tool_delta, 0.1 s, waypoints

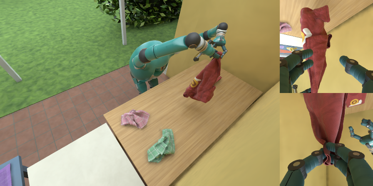R 458 432 660, 84 50 23, -28 3 96, 0, tips 0 -5 146, 12 7 148, -12 4 147. L 590 564 856, -24 56 -80, 95 -5 -32, 50, tips 0 34 145, 12 -33 146, -12 -33 147. Base. Camera 1763, 2 76 65, 100 -2 0

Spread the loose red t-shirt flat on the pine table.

R500501501500499500500t500534476i500472484m500475485 L500500499500500500501t500500500i500499500m500500500 B500500500
